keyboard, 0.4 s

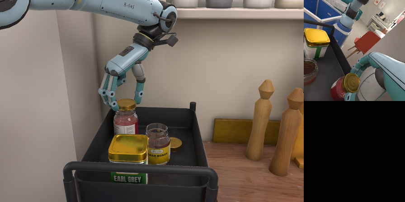R -75 263 636, 0 100 0, -86 0 -51, 52, tips 17 20 148, 29 90 149, 7 90 148, -12 51 67, -26 49 60. Camera 1069, 0 38 92, 100 0 0

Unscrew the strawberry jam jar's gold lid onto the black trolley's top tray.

> d1 r15 e8 x15 thumb 1 0 0
